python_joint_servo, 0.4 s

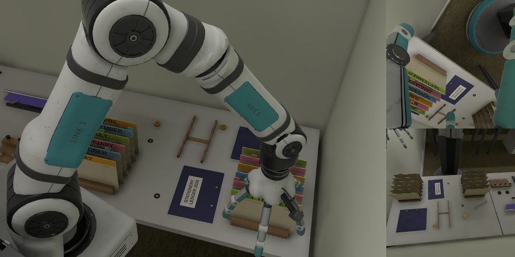R joints 40 22 120 0 38 -130, 405 -286 323, 0 0 -100, 0 100 0, 158, tips 0 -90 147, 111 -36 131, 53 73 147, -53 73 147, -111 -36 131. Torso joints 869. Base. Camera -171 -436 1135, 61 38 -69, 54 -84 2
arm.servo_j([0.693, 0.381, 2.094, -0.001, 0.668, -2.263])
arm.gripper.move(0.158)
arm.move_thumb(0.000, -0.090, 0.147)
arm.move_index(0.111, -0.036, 0.131)
arm.move_middle(0.053, 0.073, 0.147)
arm.move_ring(-0.053, 0.073, 0.147)
arm.move_little(-0.111, -0.036, 0.131)
torso.move(0.869)
base.move(0.000, 0.000, 0.000)

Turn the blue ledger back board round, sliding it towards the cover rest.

arm.servo_j([0.692, 0.382, 2.092, -0.002, 0.668, -2.261])
arm.move_index(0.113, -0.036, 0.129)
arm.move_little(-0.113, -0.036, 0.129)
base.move(0.007, 0.001, 0.011)
